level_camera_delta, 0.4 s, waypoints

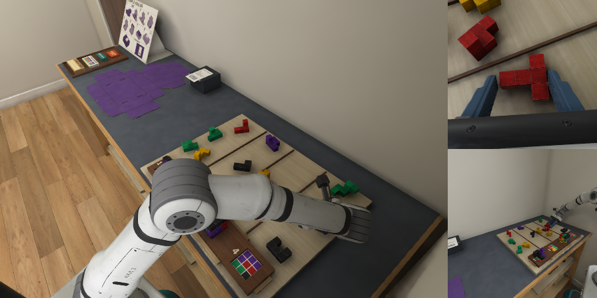R 181 687 463, -24 71 66, 94 0 34, 62. Camera 725, -4 69 73, 100 6 0

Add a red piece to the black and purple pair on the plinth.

R500497500500500500487
